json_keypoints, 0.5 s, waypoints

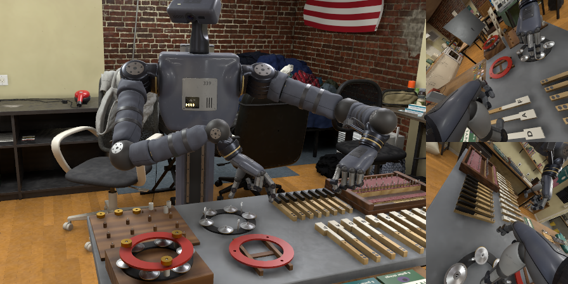R 444 141 75, 9 0 -100, 22 97 2, 96, tips 15 -13 123, 24 106 124, 6 106 125, -9 40 66, -21 39 59. L 559 385 132, 0 0 -100, -50 87 0, 31, tips 16 -15 107, 16 -79 108, 6 -44 74, -9 -40 66, -21 -39 59. Base. Camera 1655 -98 584, -96 9 -27, 9 100 3
{"right": {"points": [433.1, 140.9, 194.7, 431.4, 84.2, 74.1, 457.1, 197.3, 76.3], "thumb": [15.2, -12.8, 122.8], "index": [23.7, 106.2, 124.1], "middle": [6.0, 106.1, 125.2], "ring": [-9.5, 40.1, 65.9], "little": [-21.1, 38.6, 59.0]}, "left": {"points": [558.8, 385.4, 251.5, 546.5, 407.2, 131.4, 571.9, 363.0, 131.7], "thumb": [15.8, -15.3, 107.1], "index": [15.7, -78.8, 107.9], "middle": [6.1, -43.6, 73.8], "ring": [-9.4, -40.2, 65.6], "little": [-21.5, -39.2, 59.5]}, "base": [0.0, 0.0, 0.000]}

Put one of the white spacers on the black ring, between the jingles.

{"right": {"points": [432.2, 100.6, 199.4, 428.5, 54.1, 79.1, 450.3, 146.1, 80.0], "thumb": [15.1, 3.2, 124.3], "index": [23.6, 89.5, 125.5], "middle": [6.0, 92.2, 125.2], "ring": [-9.5, 40.0, 65.9], "little": [-20.5, 38.7, 58.3]}, "left": {"points": [558.8, 385.3, 251.6, 546.6, 406.9, 131.5, 571.8, 363.0, 131.7], "thumb": [15.7, -15.0, 106.9], "index": [15.4, -78.9, 107.9], "middle": [6.1, -43.5, 73.4], "ring": [-9.5, -40.3, 65.6], "little": [-21.3, -39.2, 59.5]}}
